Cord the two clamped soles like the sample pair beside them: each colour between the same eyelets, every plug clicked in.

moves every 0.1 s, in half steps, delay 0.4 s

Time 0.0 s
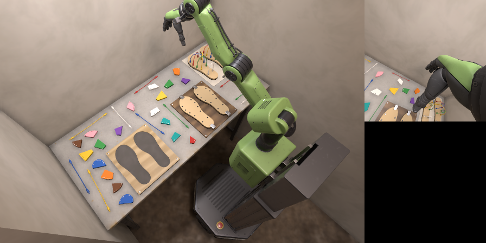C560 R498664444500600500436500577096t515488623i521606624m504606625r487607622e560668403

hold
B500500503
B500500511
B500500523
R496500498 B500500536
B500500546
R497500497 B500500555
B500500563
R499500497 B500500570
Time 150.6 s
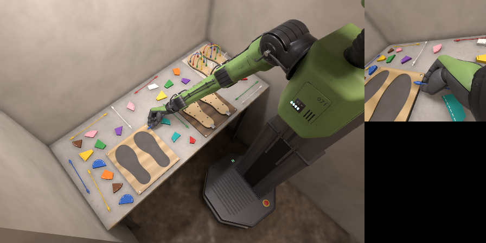C560 R465774398460567437425516565000t515536624i516558626m507543574r490540566e554687410

Rt500506500i501492498
Rt500505498i501493498
Rt501509496i502488496m500500498r500500498
Rt501513495i502485495m500500497r500500497
Rt501511497i502490497m500500497
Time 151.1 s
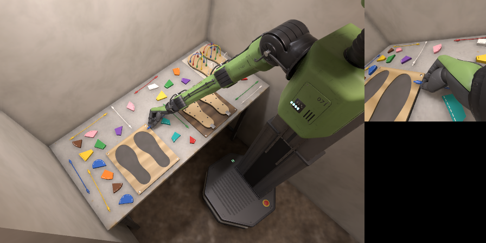C560 R465774398460567437425516565000t515540625i516555626m507543574r490540566e554687410

Rt500512497m500500497r500500497
Rm500500497r500500497
Rm500500497
Rm500500497r500501498
Rm500501498
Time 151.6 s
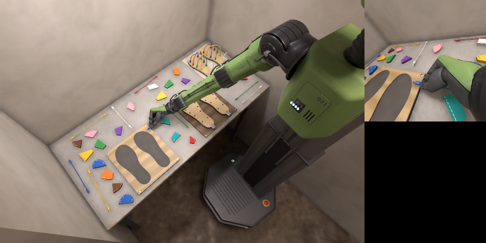C560 R465774398460567437425516564000t515539625i517551626m507543571r490540563e554687410

hold
hold
hold
hold
hold
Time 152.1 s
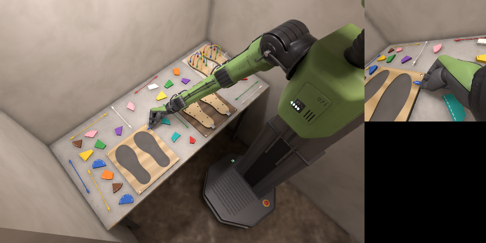C560 R465774398460567437425516564000t515540625i517552626m507544567r490541560e554687410

hold
R500500500500500500500
hold
Rr500501499
R499500497
hold
Rt500509497i501492497r500500501
Rt500502498i500498499m500499503r500499503
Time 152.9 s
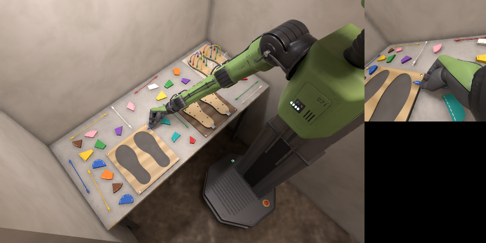C560 R465774398460567437425516564000t515540625i517552626m507544567r490542559e554687411

Rt500495499i499506500m500500506r500498506
Rt500494499i499510500m500499507r500498506
Rt500495499i498512499r500499504
Ri499512498
Rt500499500i499509498
Ri499506499
Ri499504500
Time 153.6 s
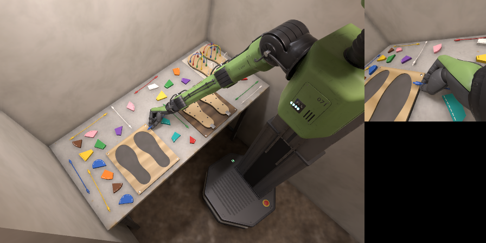C560 R465774398460567437425516564001t515534624i516557625m507543574r490540565e554687410

Ri499502501
Ri500500502
Ri500499502
R500500500i500498501
Ri500498501
Ri500498501
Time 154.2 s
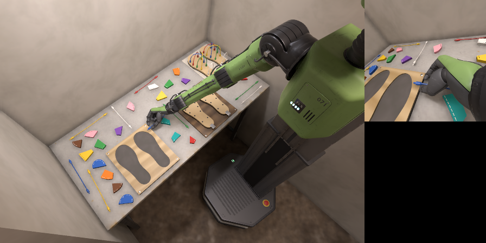C560 R465774397460567437425516564007t515533624i515565624m507543574r490540566e554687410

Ri500498500
Ri500498500
Ri500498500
Ri500498500
hold
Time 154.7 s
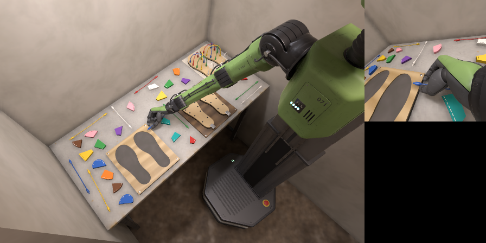C560 R465774398460567437425516564005t515533624i515562626m507543574r490540566e554687410

hold
R497500492
R494500489t500503500i501493499
R492498488t500504500
Rt500504500i501493500
R495498487t500504500i501493499
Rt500504500i501492499
Rt499504500i501492498
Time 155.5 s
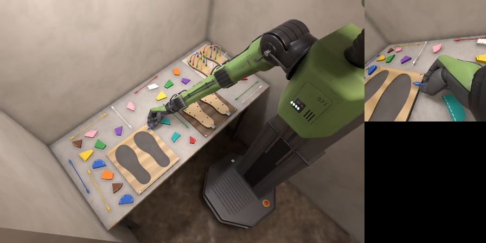C560 R465774398460567438426516565002t515535624i516559626m507543574r490540566e553687410

Rt499504500i501491498
Rt500505500
Rt500506500i501492498
Rt500507500
Rt500504499i501493498
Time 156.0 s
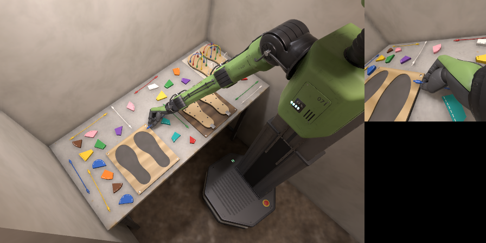C560 R465774398460567438426516565000t515539625i516555627m507543574r490540566e553687410

Rt501508497i502488497m500500499r500500499
Rt501514495i503482494m500500497r500500497
hold
Rm500500497r500500497
Rm500500497r500500497
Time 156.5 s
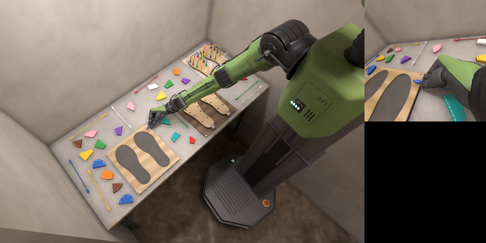C560 R465774398460567438426516565000t515540626i516554626m507543574r490540566e553687410

Rm500500497
Rm500500497r500500497
R499500497500500500500m500500497r500501497
Rm500500497
Rm500500497r500501498
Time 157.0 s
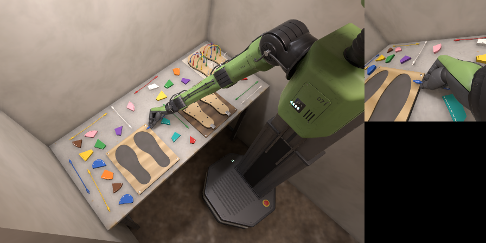C560 R465774398460567438426516565000t515540626i516554626m507543569r490540561e553687410

Rm500500497r500501498
Rm500501498
R500500500500500500500r500501499
Rm500501499r500501499
Rm500501499
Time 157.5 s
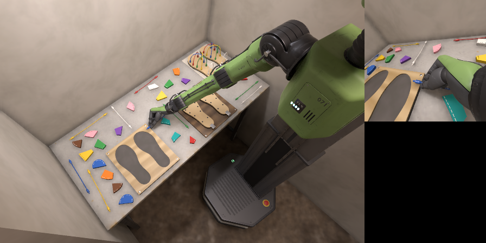C560 R465774398460568438426516565000t515540626i516553626m507543565r490541557e553687410

hold
Ri503485495
Rt500507497i501492497m500499503r500499503
Rt500496498i499504499m500499506r500498508
Rt500490499i498512500m500498509
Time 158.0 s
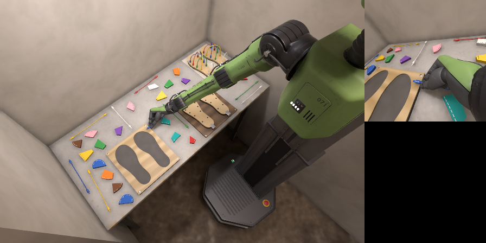C560 R465774398460568438426516565000t515540626i516553626m507545563r490543556e553687410

Rt500490499i499513499m500499508r500499506
Ri499512499m500500506r500499504
Rt500497500i499508499m500500502
Ri499502500m500501501
Ri500498501
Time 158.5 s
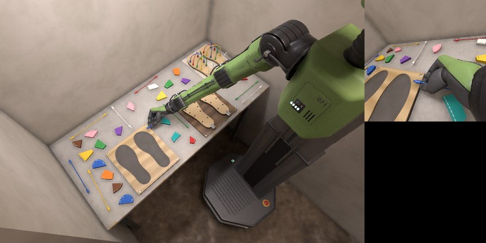C560 R465774398460568438426516565005t515532625i516561625m507543571r490541564e553687410

hold
hold
Ri500498500
Ri500498500
hold
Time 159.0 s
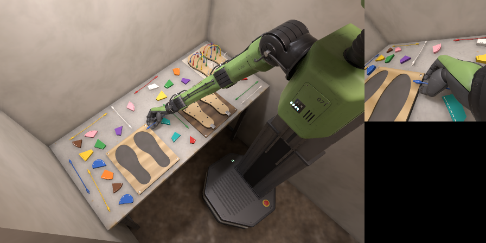C560 R465774398460568438426516565011t515529625i515566626m507544574r490540566e553687410

hold
R501500498499498502500
R500500496498498504500
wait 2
R504486502
R507474503498498499500
R512472508
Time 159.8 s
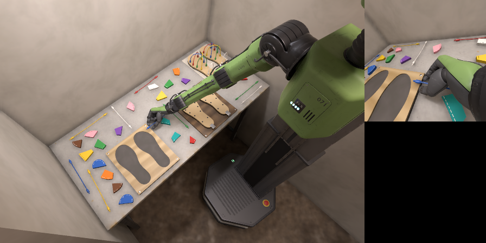C560 R465775398460567437425516565009t515529625i515563626m507544574r490540566e553687410

R515476507499498497500i500501500
R511484505
R506490501
hold
hold
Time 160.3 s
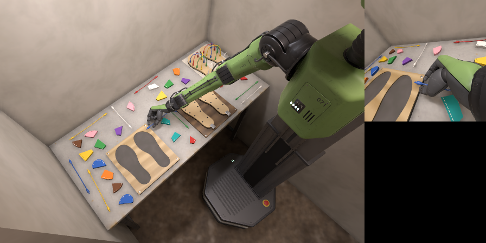C560 R467770399461566436425517564009t515529625i515563626m507544574r490540566e558685417

hold
R505488503500498500500
R510474498500496500500
R504470471500490504500
R496474437501486507500
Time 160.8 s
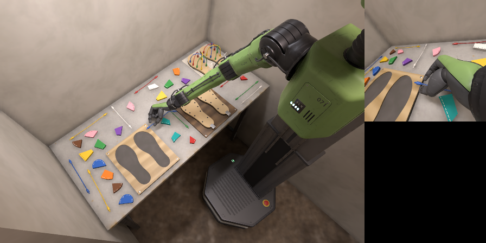C560 R468768399462567436425518563010t515529625i515564626m507544574r490540566e559684419

R488482417504482511500
R484488415504480515500
R487494428502482514500
R492496446501486512500
R497498463500492509500
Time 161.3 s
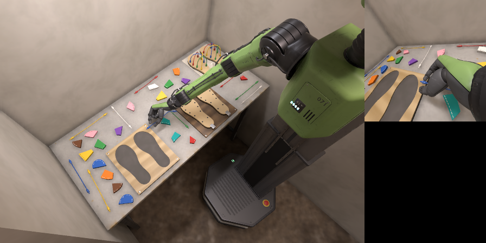C560 R468762391465566433419514557010t515529625i515564626m507544574r490540566e561684420

R499500478499494506500
R501500489
hold
hold
hold
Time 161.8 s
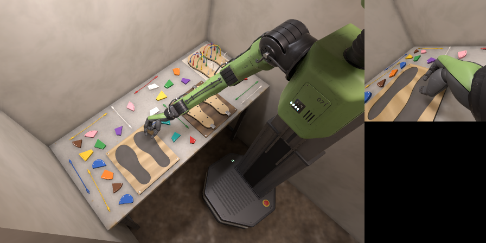C560 R466761376466564430412504547010t515529625i515564626m507544574r490540566e560688412

R500500500
hold
B500500491
B500500475
R501500503 B500500457
B500500443
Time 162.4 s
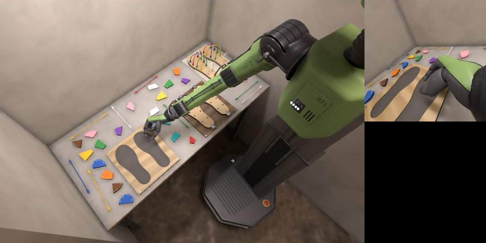C560 R465761375466563430411504546010t515529625i515564626m507544574r490540566e560688412

R502500505 B500500435
B500500432
B500500435
B500500444
B500500456
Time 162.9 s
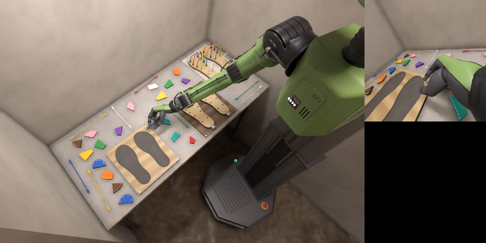C560 R472761399456563436420504559010t515529625i515564626m507544574r490540566e571688420

B500500473
R497500497
hold
R497500497
hold
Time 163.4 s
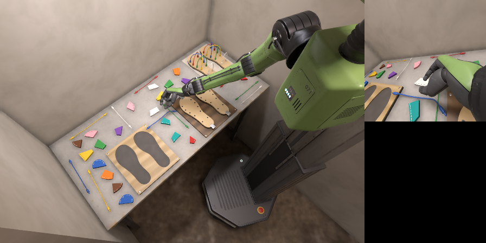C560 R484761425445563446432504573010t515529625i515564626m507544574r490540566e585688427

hold
hold
R485500480502498501500
R467502456505496503500
R451506433509492504500
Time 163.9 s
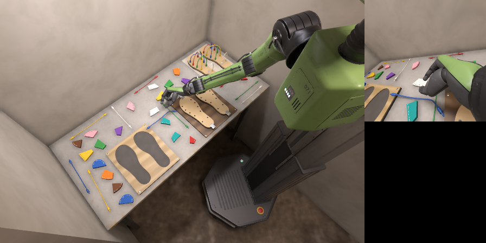C560 R483761424445563446432504573010t515529625i515564626m507544574r490540566e585688427

R447512420513488506500
R454520419511488505500
R466524431509490504500
R480522453505494503500
R489516471504496500500
